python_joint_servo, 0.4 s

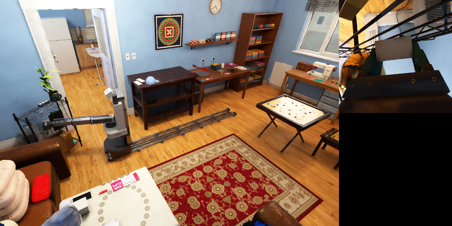R joints 18 231 231 -39 -72 69, 887 -394 31, 10 -67 -74, 99 16 -1, 62. Torso joints 226. Base. Camera 331 2343 1664, -40 -74 -54, -88 48 0
arm.servo_j([0.320, 0.231, 0.231, -0.687, -1.264, 1.199])
arm.gripper.move(0.062)
torso.move(0.226)
base.move(0.000, 0.000, 0.000)

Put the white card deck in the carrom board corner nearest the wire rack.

arm.gripper.move(0.053)
torso.move(0.246)
